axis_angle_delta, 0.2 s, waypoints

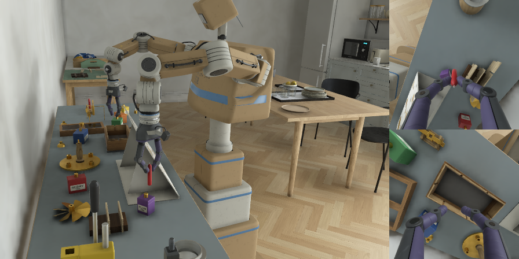R 408 -410 154, 0 0 -100, -37 93 0, 26, tips 0 -22 146, 0 21 146. L 483 411 204, 0 0 -100, 93 38 0, 7, tips 0 12 146, 0 -11 147. Base. Camera 789 1359 653, -41 -86 -31, -91 42 3

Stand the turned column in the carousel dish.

right position: -0.1 0.1 0.0; rotation: -1.00 0.01 0.09 0.1; gripper: 2.7; thumb: 0.0 0.0 0.0; index: 0.0 0.0 0.0
left position: -0.1 0.1 0.0; rotation: -0.18 -0.85 0.49 0.1; gripper: 0.0; thumb: 0.0 -1.7 -0.8; index: 0.0 2.6 -1.4
base: -0.8 0.3 -4.6
